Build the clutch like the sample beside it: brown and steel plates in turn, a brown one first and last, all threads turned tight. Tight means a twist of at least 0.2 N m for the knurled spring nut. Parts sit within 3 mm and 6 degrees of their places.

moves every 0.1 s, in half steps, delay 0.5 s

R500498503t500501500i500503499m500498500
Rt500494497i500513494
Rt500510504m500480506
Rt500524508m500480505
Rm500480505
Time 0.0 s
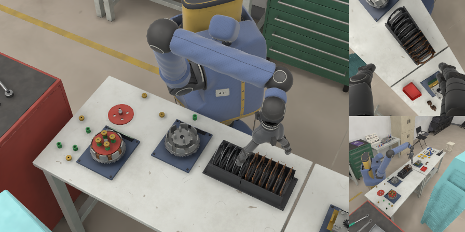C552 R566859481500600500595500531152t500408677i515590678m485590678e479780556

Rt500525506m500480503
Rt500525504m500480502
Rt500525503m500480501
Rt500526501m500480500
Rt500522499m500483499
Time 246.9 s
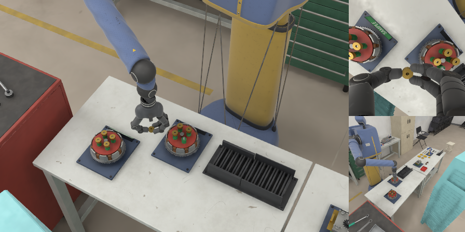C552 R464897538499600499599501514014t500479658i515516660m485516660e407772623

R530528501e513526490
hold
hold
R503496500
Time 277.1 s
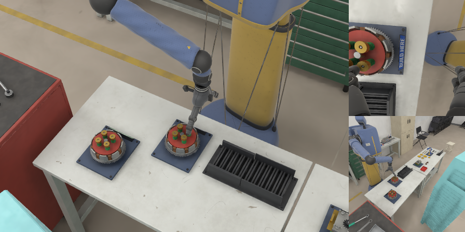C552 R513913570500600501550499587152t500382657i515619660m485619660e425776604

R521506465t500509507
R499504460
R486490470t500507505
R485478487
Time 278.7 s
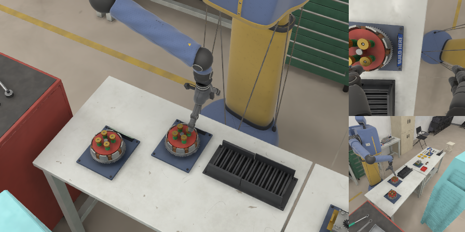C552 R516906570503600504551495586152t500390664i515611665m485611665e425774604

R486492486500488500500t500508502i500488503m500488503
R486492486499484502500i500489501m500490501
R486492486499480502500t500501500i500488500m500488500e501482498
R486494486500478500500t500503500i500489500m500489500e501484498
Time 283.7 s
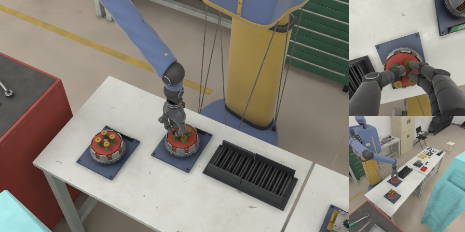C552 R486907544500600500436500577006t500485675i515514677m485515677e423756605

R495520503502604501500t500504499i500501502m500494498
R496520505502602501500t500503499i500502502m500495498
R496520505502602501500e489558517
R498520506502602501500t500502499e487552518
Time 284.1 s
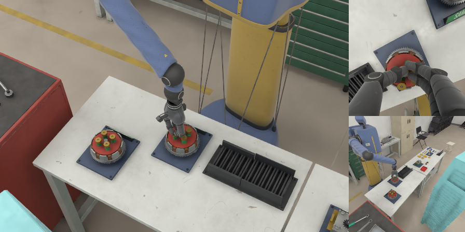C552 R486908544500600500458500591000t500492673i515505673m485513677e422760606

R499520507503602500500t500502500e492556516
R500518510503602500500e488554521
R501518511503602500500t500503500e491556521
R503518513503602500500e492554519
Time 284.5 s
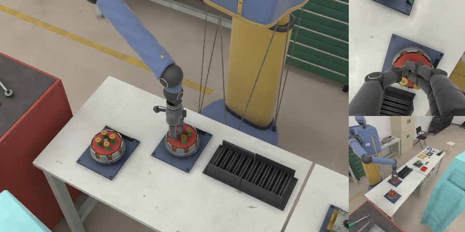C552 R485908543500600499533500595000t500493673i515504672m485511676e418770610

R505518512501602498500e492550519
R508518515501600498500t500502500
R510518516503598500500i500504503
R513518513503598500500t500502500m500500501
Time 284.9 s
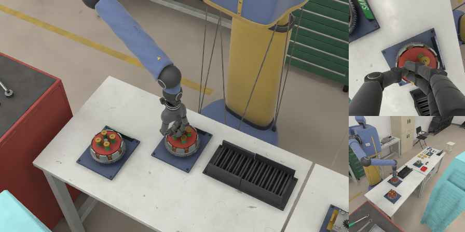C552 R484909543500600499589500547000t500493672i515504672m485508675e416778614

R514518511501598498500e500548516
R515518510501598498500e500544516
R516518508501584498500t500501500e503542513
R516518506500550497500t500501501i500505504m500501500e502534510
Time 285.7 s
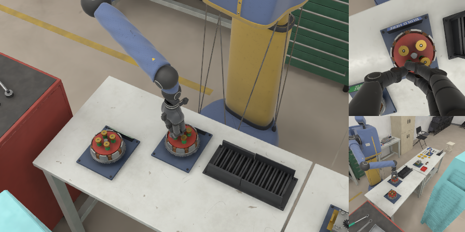C552 R483909545499600500555501417000t500492672i515503672m485508676e414793620

R517484504500496497500t500497502i500509505m500503501e495474496
R519476503500472497500t500493502i500511504m500507501
R526474503500442497500t500490503i500511504m500508502
R522482505500418500500
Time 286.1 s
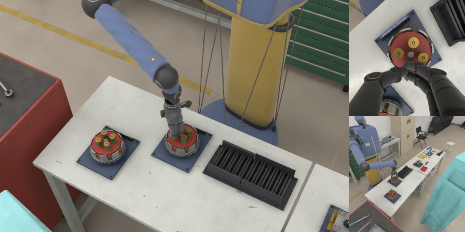C552 R483909545499600500536500407000t500492673i515503672m485509676e414795621

R517490504500404500500i500504501e507470485
R516496503500398500500e508468484
R516498503500396500500m500501500e508468484
R516496503500398500500e507468485
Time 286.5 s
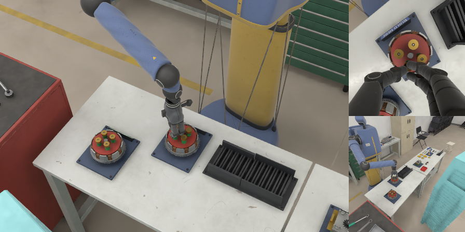C552 R485906545500600500544500410000t500489674i515510677m485511677e413791619

R516496503501398498500e506464487
R517496501501396498500e511468483
R519498503500394500500e510468485
R517498504498396499500e510464485
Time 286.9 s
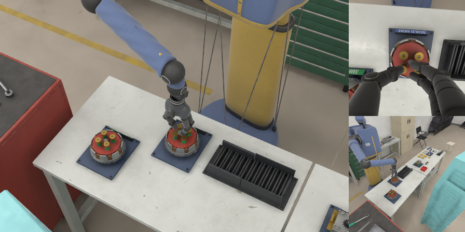C552 R489904546500600500591500458013t500481677i515517678m485517678e415784616

R517500504501396498500
R516498500500398500500
R517498501500396500500
R516500503500398500500
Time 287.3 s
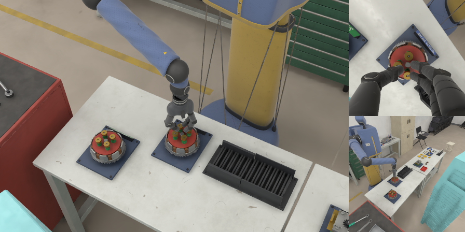C552 R491904547500600500597500524014t500481677i515517678m485517678e417776612

R517500504500398497500
R517502504500400497500e521458481
R517506504500412500500
R517508501499426502500
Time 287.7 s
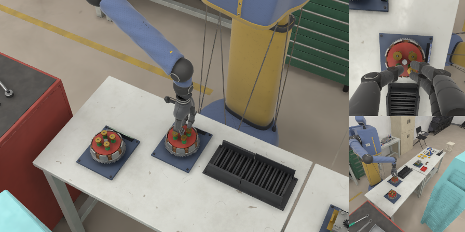C552 R495904547500600500543500590014t500481677i515517678m485518678e421768607

R516508503500454500500
R507500501500482500500
hold
hold
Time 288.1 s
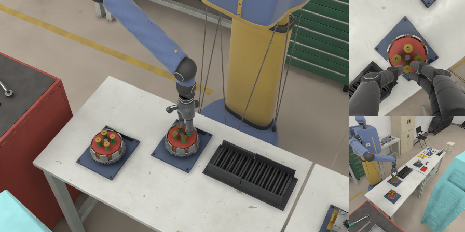C552 R498905548501600500468500595014t500481677i515517678m485518678e425761603

R503500500t500503500i500497500m500497500
R503504500t500503499i500497499m500497499
R503506500498502499500t500510496i500492497m500492497
R502506501498504499500t500503499i500497499m500498499
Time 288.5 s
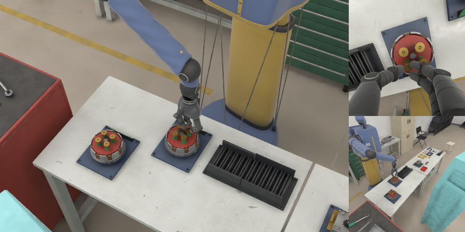C552 R501906548500600500436500577014t500481677i515517678m485518678e429757600

R500508500500516500500t500507497i500494498m500494498
R501514498500534500500t500510496i500491497m500492497
R501520498500564500500t500511495i500491497m500491497
R501526498500590500500t500506498i500495499m500494499e487562513
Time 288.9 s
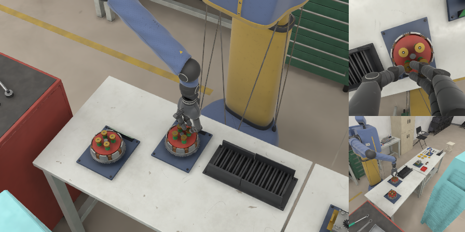C552 R501907548500600500436500577010t500483677i515516678m485516678e429758600

R499524502502602501500t500501500i500501501m500500501e484560516
R500522500502604501500i500502502e483558517
R499522502500604500500t500503499m500500502e485564518
R500522503500602500500i500502502e487560518
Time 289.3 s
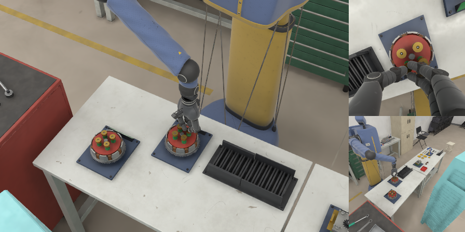C552 R500908548500600500447500585000t500490674i515510676m485511676e428760601

R500522503502602501500e487554518
R500522503502602501500e492558516
R502522504502604501500e490556518
R502522504500602500500e493556518
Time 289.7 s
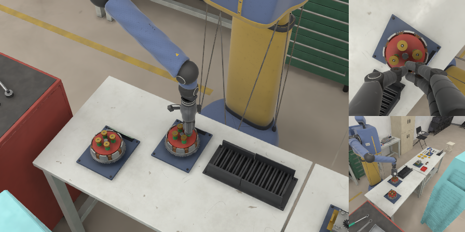C552 R500908548500600500514500599000t500491673i515505673m485507673e424770604

R502522504502602501500t500502499m500501502e493554518
R503522505502600501500e498554514
R503522505502600501500i500504502e497552516
R503522505503598500500t500504499i500503502m500500502e498546514
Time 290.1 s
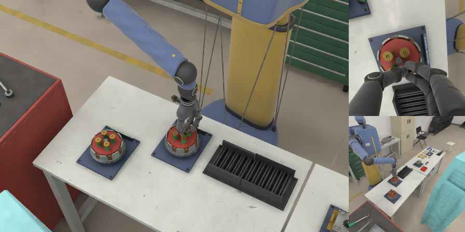C552 R499908548501600500572500569000t500491673i515505673m485507673e421779608

R505522507501598498500t500505498m500499501e498544514
R506522505502598501500t500506498i500502501
R508522506503592500500
R508522506501558498500
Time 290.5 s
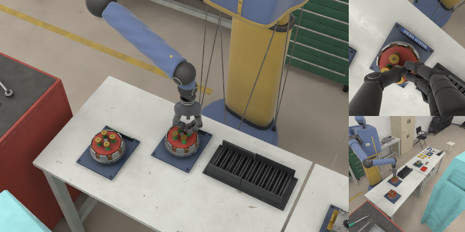C552 R499908548500600499600500492000t500491673i515503673m485507673e420787611

Rm500499500
R513518503500506500500m500498500
R513518503
hold
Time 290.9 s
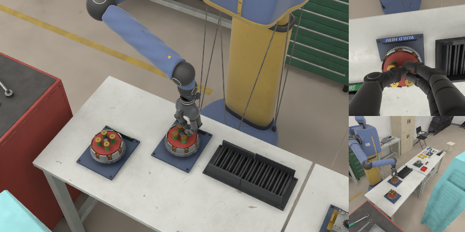C552 R499908549500600499570500429000t500490673i515503673m485507673e419793614

R513516503500500497500m500499500
R513500503t500501501i500505504m500502501e496482499
R513484503498496499500t500494503i500510505m500507502e495462493
R508476499498474499500t500490504i500513505m500511503e495470496
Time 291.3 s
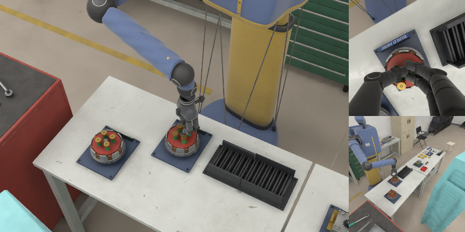C552 R498909549500600500550500413000t500492672i515503672m485507674e419796614

R507476495500446497500t500490503m500511503
R498486493500424500500m500506502
R495492491500410500500
R498496490500404500500
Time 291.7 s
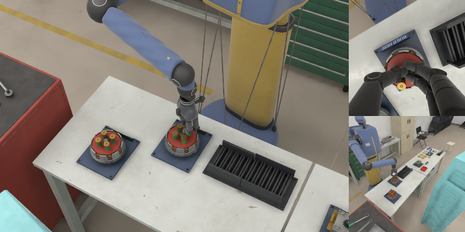C552 R499908549500600500550500413000t500492673i515504673m485506675e419794614

R499496489500404500500i500501500e505464488
R500496490500406500500e506462487
R499496492500406500500e503464490
R499496492500406500500
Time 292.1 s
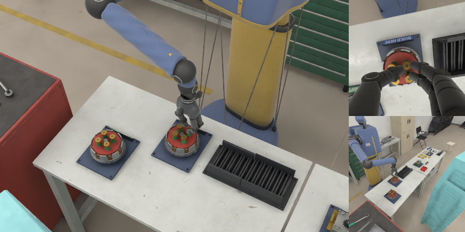C552 R499904548500600500577500436012t500482677i515516678m485517678e419787612

R498496490500404500500
R498498490498404499500e510468488
R498500490498404499500e510462488
R498498490500404500500e513462482
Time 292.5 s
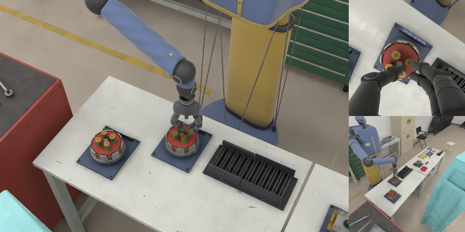C552 R498904546500600500600500502014t500481677i515517678m485517678e420780609

R499500492500402500500
R499498489498400499500
R498500490498402499500
R496502492500404500500e524462481
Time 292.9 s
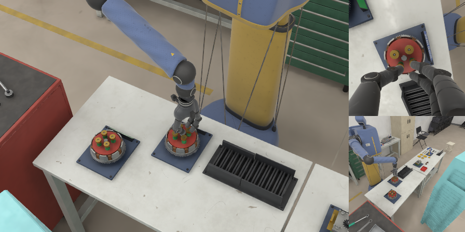C552 R497904544500600500574500568014t500481677i515517678m485517678e422772606

R498504490500408500500e524462481
R499506489500422500500e522470482
R499508492500446500500
R499502494498474499500
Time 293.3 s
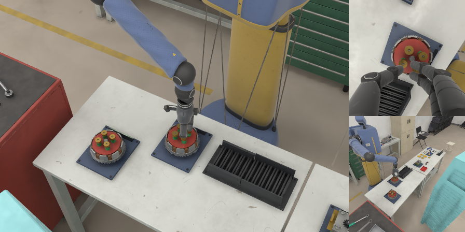C552 R496904541500600500509500600014t500481677i515517678m485517678e425764603

hold
hold
hold
R507500501500502503500t500501500m500498500
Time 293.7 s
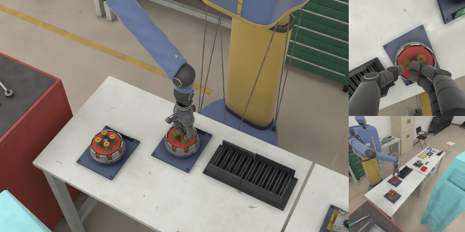C552 R495905539500600501445500584014t500481677i515518678m485517678e430756599

R507504501t500507498i500495499m500494498
R506506499t500504500i500497500m500496500
R502506501499504502500t500505498i500496498m500495498
R502508501499516502500t500512495i500490496m500490496
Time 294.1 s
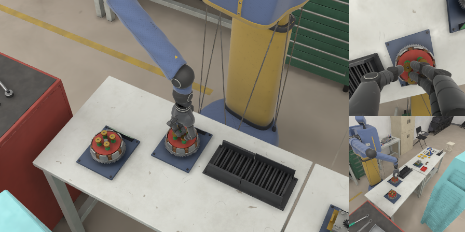C552 R495906539501600500436501577014t500481677i515518678m485517678e431755599

R502516501500534500500t500517492i500487495m500486494
R501520498500564500500t500512495i500490497m500489497
R498522499500590500500t500504499i500499501m500498501
R499522502500602500500t500503499i500502501m500500501e482562516
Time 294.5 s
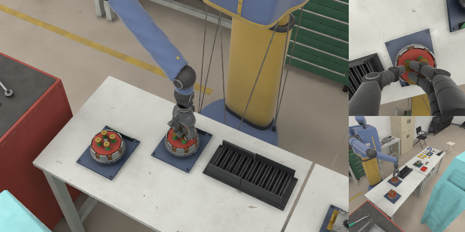C552 R495907539500600500437500577006t500485676i515515678m485513678e432756598

R499522502499606502500t500502500i500503502m500501502
R499522502499604502500t500501500i500504502m500502502
R500522503500604500500
R500522503500602500500t500499500e490562515
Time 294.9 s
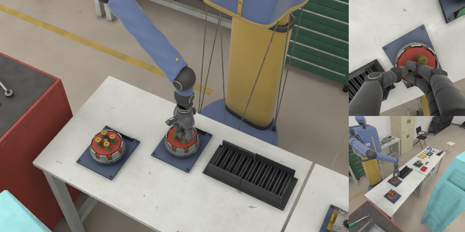C552 R495908539500600500460500591000t500492673i515505674m485505674e430760599

R502522504500600500500i500504503m500502503e490552515
R502522504500600500500
R502520504503602500500t500502500i500503503m500501503
R503520505501602498500t500504499i500503502m500501502
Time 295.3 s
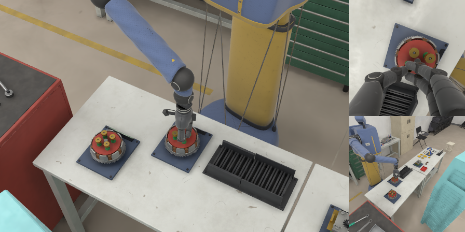C552 R495908538499600499534501594000t500492673i515505673m485506673e426770603

R503520505500602500500e494550516
R505522507500602500500t500503499i500504502m500502502
R505520507500600500500
R506520505500602500500
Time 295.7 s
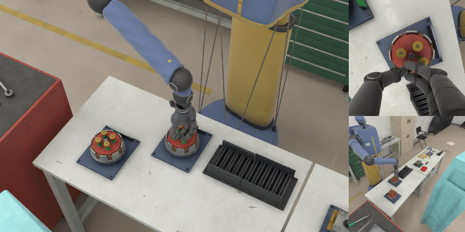C552 R494908539499600499589501546000t500491673i515505673m485505673e423779607

R506520505501602498500e501550514
R508520506501600498500e503546513
R509520505500598500500t500504499e503544513
R509520505500598500500i500503502m500501502e503544513
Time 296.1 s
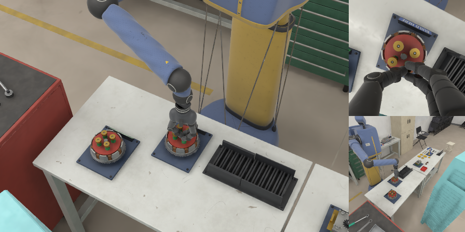C552 R494908539499600499596500472000t500490673i515504673m485504673e421788610

R510520503500598497500t500505499m500499501e503546515
R510522503500598497500e503546515
R512522505498598499500e504544514
R513522503498594499500e505542512
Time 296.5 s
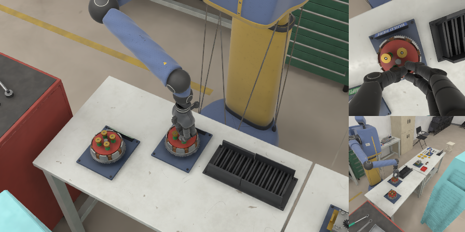C552 R494908540499600500552500415000t500490673i515504673m485505673e421795612

R513522500500562497500m500499501
R510522500t500504499i500503502
hold
hold
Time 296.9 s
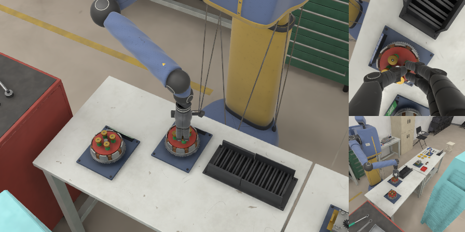C552 R494908540499600500483500401000t500489674i515504674m485507674e421801614

R510502500t500503499i500504502m500499501e496486499
R510486500498498499500t500498501i500507503m500503503e490450490
R506480505500474500500t500492502i500510503m500508503e486412483
R501476511500446500500t500490503i500510503m500509503e491392477
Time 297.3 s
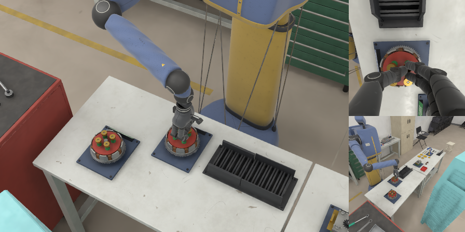C552 R494908540499600500442499419000t500490674i515504674m485508674e422805615

R498482514501424498500e490410487
R497488513501408498500e495444493
R498494512501402498500e497466497
R498496509501400498500e497464497
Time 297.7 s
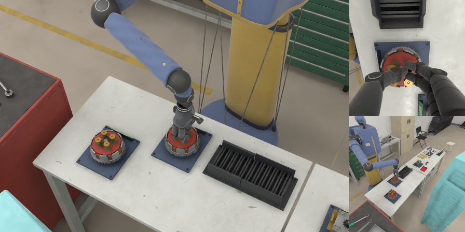C552 R495908540499600500443500418000t500491674i515508675m485508675e422800613

R500498510501400498500e498462496
R500496510500398500500e502466494
R501496508500404500500e501466496
R501496508500410500500e500484500
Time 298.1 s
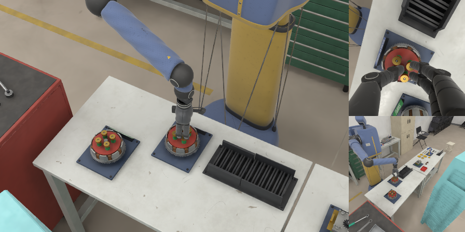C552 R495904542499600500493500400012t500482677i515517678m485517678e420781610

R501498511502410501500
R501498508500406500500
R501502511501400498500
R500496510500400500500e504462493
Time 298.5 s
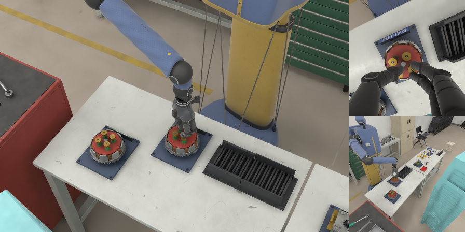C552 R494904544500600500563500422013t500481677i515517678m485517678e420773609

R501496508500400500500
R500498510502398501500e512458489
R500498510502398501500e516458487
R500500510500400500500e513462490
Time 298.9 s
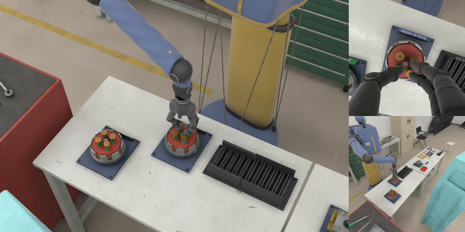C552 R494904546499600500598500481013t500481677i515517678m485517678e421768608

R500498510501400498500e512462492
R500498510501398498500e517462488
R500500510500398500500e521464487
R500500510500400500500e520464488
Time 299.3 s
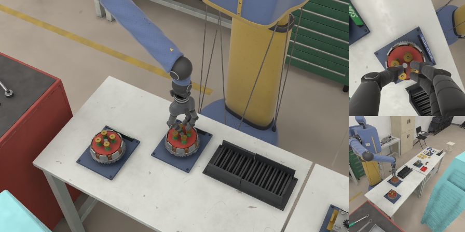C552 R493904548499600500584501554013t500481677i515517678m485517678e423759606

R500502510500402500500
R501504511500414500500e499502502
R500508513500426500500e468544520
R500508510500454500500e468548520
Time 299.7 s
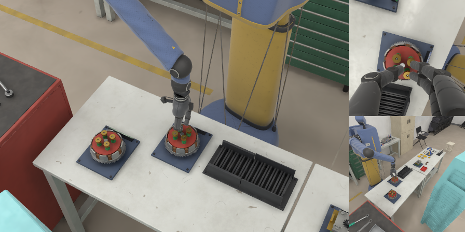C552 R492904550500600500523500597013t500481677i515517678m485517678e426750603

Re488524508
R504498501500498500500
hold
Rt500503500i500497500m500497500
